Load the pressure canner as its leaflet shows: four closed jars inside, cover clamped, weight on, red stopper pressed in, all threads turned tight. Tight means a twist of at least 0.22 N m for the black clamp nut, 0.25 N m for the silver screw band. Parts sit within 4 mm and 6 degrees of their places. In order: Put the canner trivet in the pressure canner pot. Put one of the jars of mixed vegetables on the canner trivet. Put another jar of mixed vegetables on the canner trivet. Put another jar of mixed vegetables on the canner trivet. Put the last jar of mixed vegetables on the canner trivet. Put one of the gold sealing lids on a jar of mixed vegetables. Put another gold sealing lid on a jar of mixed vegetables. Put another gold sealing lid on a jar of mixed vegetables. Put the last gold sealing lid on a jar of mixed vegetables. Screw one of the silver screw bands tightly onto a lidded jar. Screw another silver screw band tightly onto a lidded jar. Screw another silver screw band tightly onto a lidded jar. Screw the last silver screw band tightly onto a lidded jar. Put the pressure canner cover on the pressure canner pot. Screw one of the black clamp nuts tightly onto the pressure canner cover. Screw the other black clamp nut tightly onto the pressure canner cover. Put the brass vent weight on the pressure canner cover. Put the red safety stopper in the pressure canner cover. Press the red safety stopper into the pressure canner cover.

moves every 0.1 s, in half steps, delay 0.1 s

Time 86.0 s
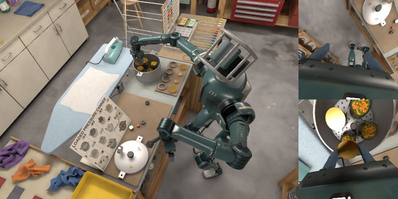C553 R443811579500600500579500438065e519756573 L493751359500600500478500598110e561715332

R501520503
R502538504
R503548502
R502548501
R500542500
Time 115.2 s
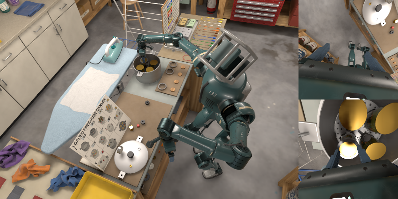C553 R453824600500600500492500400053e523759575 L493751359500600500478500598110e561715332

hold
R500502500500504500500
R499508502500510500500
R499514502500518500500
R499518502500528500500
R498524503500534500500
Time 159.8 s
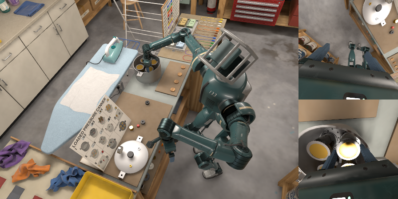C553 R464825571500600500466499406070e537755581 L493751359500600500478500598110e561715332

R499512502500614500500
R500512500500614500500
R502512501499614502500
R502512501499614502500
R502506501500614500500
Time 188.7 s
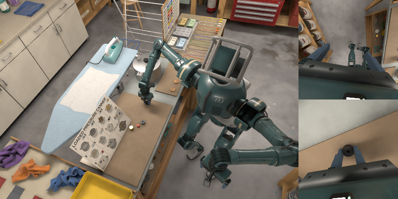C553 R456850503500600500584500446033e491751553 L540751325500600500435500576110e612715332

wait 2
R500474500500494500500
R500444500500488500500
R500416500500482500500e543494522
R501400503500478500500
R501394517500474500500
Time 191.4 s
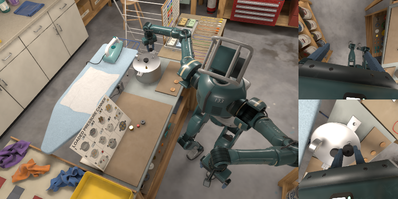C553 R470799603500600498590501543032e534745564 L540751325500600500435500576110e612715332

R508544566503484499500
R503552537501492498500
R499542513501496498500
R497524501
hold
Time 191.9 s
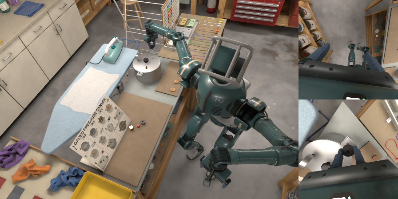C553 R472807618501600499584500554032e524750564 L540751325500600500435500576110e612715332

hold
hold
hold
R501512498
R502526497
R502528497
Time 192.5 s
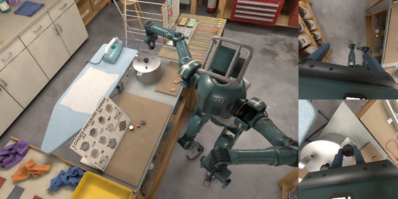C553 R472809618501600499584500554032e524751564 L540751325500600500435500576110e612715332

R501524498
R499522497
R498516496
R499508497
R498504496
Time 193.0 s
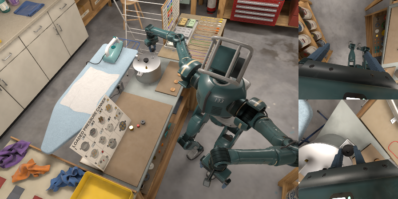C553 R472815618500600500584500554033e525754564 L540751325500600500436500576110e612715332

hold
hold
R499506497500546500500
R500506500500592500500e500504500
R500506500500610500500
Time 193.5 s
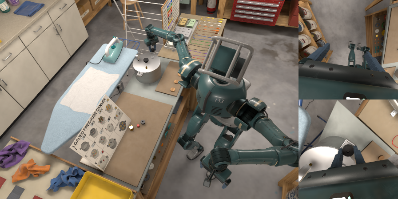C553 R472815618500600500594500533032e524754564 L540751324500600500435500576110e612715332

R500506500500612500500
R500506500500612500500e503502502
R500506500503612499500
R500506500503612499500
R502506501501612498500
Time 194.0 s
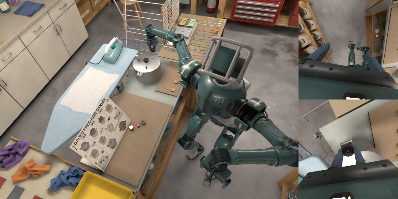C553 R472815618500600500577500436032e524754564 L540751324500600500436500576110e612715332

R503506499500612500500e502504501 Le501500498
R503506499503612499500
R503506499501612498500
R503504499501612498500
R503504499501612498500
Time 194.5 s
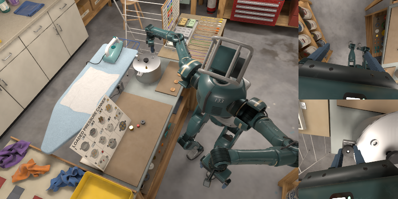C553 R472815618500600500484500401032e524753564 L540751325500600500435500576110e612715332

R503504499501612498500e503504499
R503502499501612498500
R504502498501612498500
R504500498501612498500
R504500498502612497500
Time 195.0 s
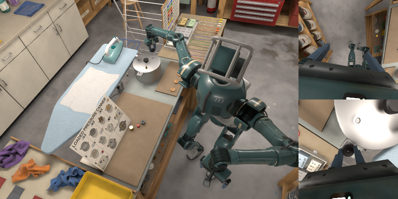C553 R472816618499600499407499464032e524752564 L540751325500600500435500576110e612715332

R502500497502612497500
R502500497502612497500e500498500
R502500497499612497500
R502500497499612497500
R502500497499612497500
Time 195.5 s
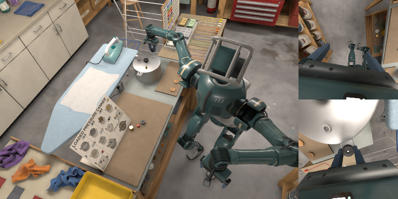C553 R472816618500600500422500562032e524751564 L540751325500600500436500576110e612715332

R502500497499612497500
R501500498499612497504e497498498
R501500498499612497500
R501500498501610498500
R501500498501602498500
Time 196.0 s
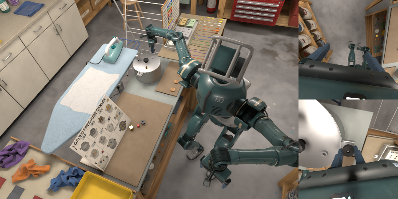C553 R472816618500600500515501599032e523749564 L540751325500600500436500576110e612714332

R501500498499564497500
R501500498498524499500
hold
hold
R501500498500500500510
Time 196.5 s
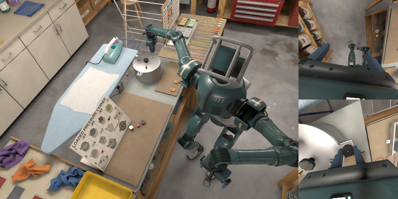C553 R472816618500600499551501586032e523748564 L540751325500600500435500576110e612715332

R501500498500500500509
hold
hold
R499500502500492500500
R499500502500452500500
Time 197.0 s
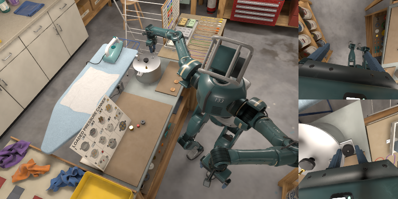C553 R472816618500600499551501586041e523748564 L540751325500600500435500576110e612715332

R500500500500412500500e501512503
R500500500498394499500
R500500500498388499500
R500500500499388502500
R500500500499388502500
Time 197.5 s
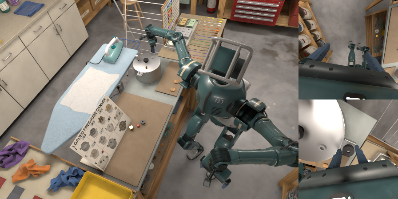C553 R472816618501600499468501595041e523750564 L540751325500600500435500576110e612716332

R500500500498388499500
R498500499498388499500
R499500502499388502500e503510502
R502500501499390502500
R500502500500390500500
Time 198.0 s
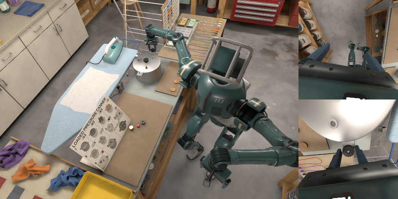C553 R472815618500600499402500519041e523751564 L540751325500600500436500576110e612715332

R500502500500388500500
R500500500498388499500
R500498500498388499500e499512502
R498500499497388501500
R500500500499390502500
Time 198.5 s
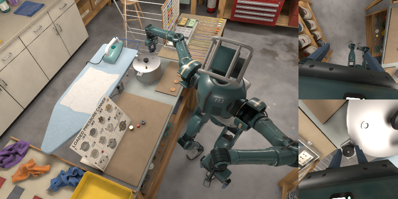C553 R472816618501600499434500425041e524752564 L540751325500600500435500576110e612715332

R500500500500390500500
R500500500500388500500
R500500500498388499500
R502500501497388501500
R500500500497388501500e502508501
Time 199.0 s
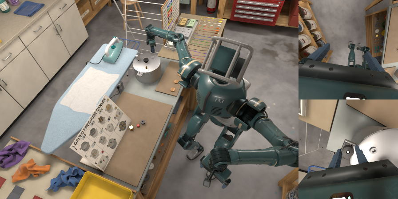C553 R472816618501600500532500405041e524753564 L540751325500600500435500576110e612715332

R500500500499388502500
R500500500500388500500
R500500500500390500500
R500500500498390499500
R500500500498388499500e497506501
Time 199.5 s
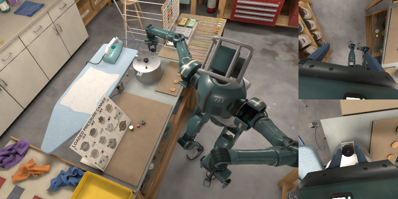C553 R472816618500600500598500480041e525753564 L540751325500600500436500576110e612715332

R500500500498388499500
R500500500497396501484
R500500500500434500500
R500500500500476500500
R500500500
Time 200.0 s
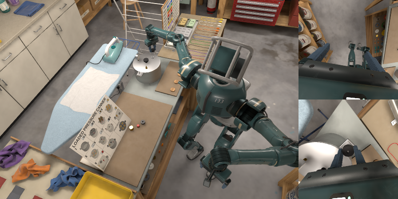C553 R472816618500600500581500558033e524754564 L540751325500600500435500576110e612715332

R500500500500508500500
R500500500500548500500
R500500500500590500500e502502501
R500500500503608499500
R500500500503612499500
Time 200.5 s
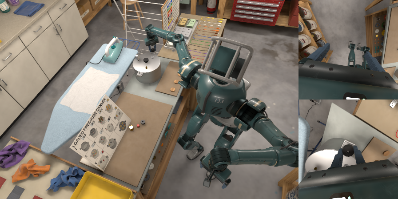C553 R472816618500600499598500517033e524754564 L540751325500600500435500576110e612715332

R502500501503612499500
R502500501501612498500e499502502
R502500501501612498500
R502500501501612498500
R503500499501612498500
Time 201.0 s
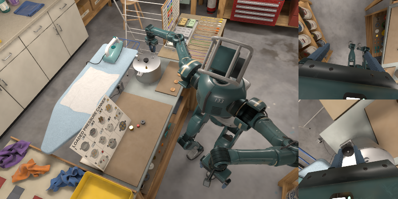C553 R472816618500600499564500423033e524754564 L540751325500600500436500576110e612715332

R503500499501612498500
R503500499501612498500e503500499
R503500499501612498500
R503500499501614498500
R503500499501614498500
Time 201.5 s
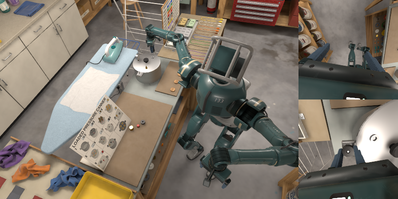C553 R472816618500600499465499406033e524753564 L540751325500600500436500576110e612715332

R503500499502612497500e501500498
R503500499502612497500
R503500499501612498500
R503500499501612498500
R501500498502612497500
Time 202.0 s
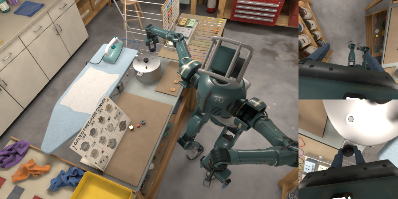C553 R472816618499600499401499484033e524752564 L540751325500600500435500576110e612715332

R501500498502612497500
R501500498501612498500e497496501
R501500498501612498500
R501500498501612498500
R501500498501612498500e494496501
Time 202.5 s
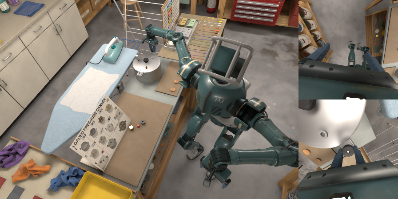C553 R472816618500600500437500578033e524750564 L540751325500600500435500576110e612715332

R501500498501612498500
R501500498500612500500
R500500500500614500500e498498499
R500500500501606498500
R500500500500566500500
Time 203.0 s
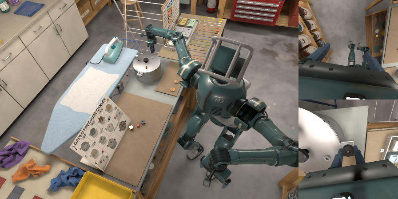C553 R472816618500600499537501593033e523749564 L540751325500600500436500576110e612715332

R500500500500522500510
R500500500500504500508
hold
hold
hold
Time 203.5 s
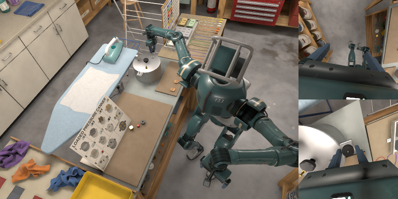C553 R472816618500600499554501584043e523749564 L540751325500600500436500576110e612715332

hold
hold
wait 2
R500500500500452500500
R500500500500406500500
R500500500500390500500
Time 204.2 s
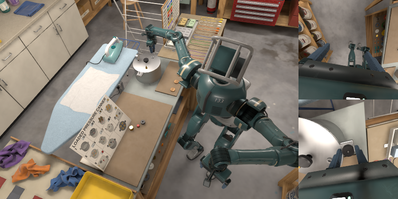C553 R472816618500600499532501595041e523749564 L540751325500600500435500576110e612715332

R500500500500388500500e506512501
R500500500499388502500
R502500501497388501500
R502500501498388499500
R498500499500388500500
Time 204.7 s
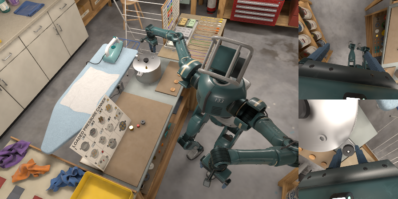C553 R472816618500600499434501575041e523751564 L540751325500600500436500576110e612715332

R498500499500388500500
R500500500500388500500e503512502
R500500500499388502500
R500502500497388501500
R502500501500388500500
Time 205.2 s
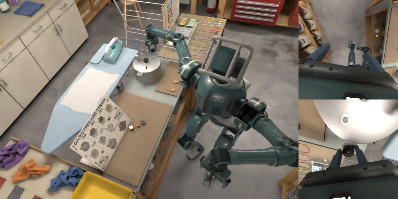C553 R472816618500600499402500479041e524752564 L540751325500600500435500576110e612715332

R500500500500388500500
R500500500499388502500
R500500500497388501500
R500500500498388499500e501506498
R500500500500388500500
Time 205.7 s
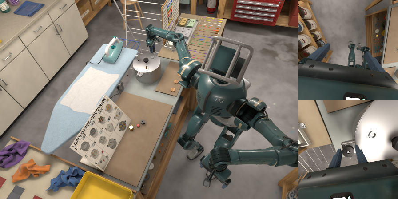C553 R472816618500600499469499405041e524752564 L540751325500600500435500576110e612715332

R500500500499388502500
R500500500497390501500
R500500500498388499500e500506500
R500500500500388500500
R500500500499388502500
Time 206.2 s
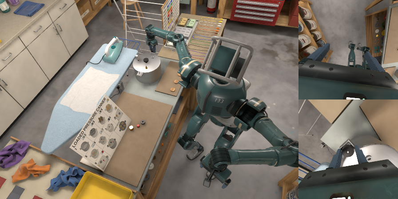C553 R472816618500600499568499426041e524754564 L540751325500600500435500576110e612715332

R500500500497388501500
R500500500498388499500
R500500500500388500500e500506500 Le498500499
R500500500499388502500
R500500500499396502484
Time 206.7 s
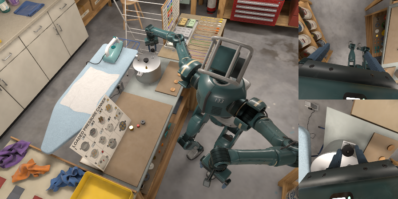C553 R472816618500600499598500522041e524754564 L540751325500600500436500576110e612715332

R500500500500434500500
hold
hold
R500500500500508500500
R500500500501546498500
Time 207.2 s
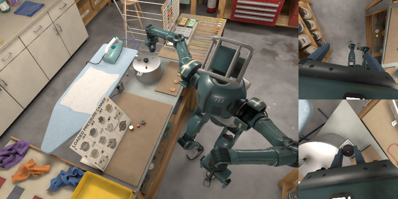C553 R472816618500600499582501557033e524754564 L540751325500600500436500576110e612715332

R500500500501588498500e496504500
R500500500501608498500
R500500500501612498500
R502500501501612498500
R502500501501612498500
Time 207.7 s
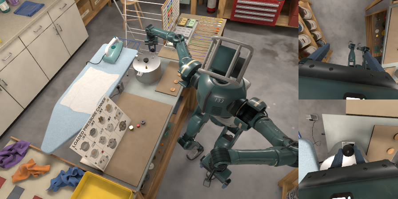C553 R472816618500600499597500476033e524754564 L540751325500600500435500576110e612715332

R502500501501614498500
R502500501501614498500e502500501
R502500501502612497500
R503500499501612498500
R503500499501612498500
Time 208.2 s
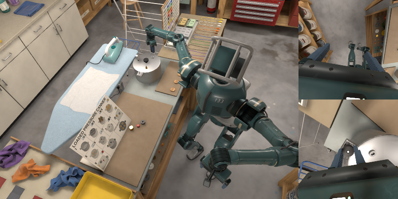C553 R472816618500600499527500404033e524754564 L540751325500600500435500576110e612715332

R503500499501612498500e499500502
R503500499501612498500
R503500499501612498500
R503500499501612498500
R503500499501614498500
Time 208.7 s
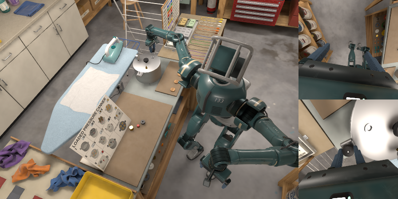C553 R472816618499600499430499429033e524753564 L540751325500600500436500576110e612715332

R501500498501614498500e500498500
R501500498501612498500
R501500498499610497500
R501500498499612497500
R501500498499614497500e499498497
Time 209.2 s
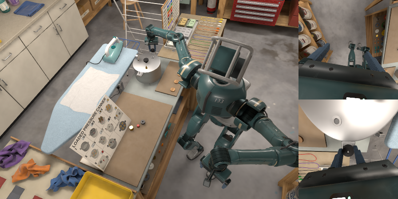C553 R472816618499600499403499526033e524752564 L540751325500600500435500576110e612715332

R501500498500612496500
R501500498499612497500
R501500498499612497500
R501500498501612498500e496498502
R501500498501612498500
